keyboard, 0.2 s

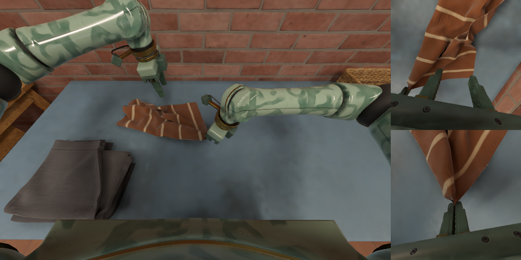R 59 421 253, -23 96 14, 53 1 85, 2. L -120 308 394, 14 99 9, -1 -9 100, 51. Base. Head 0 56. Camera 497, 0 83 56, 100 0 0

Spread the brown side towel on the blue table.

R> a9 x2 B 0 -9 -0.1
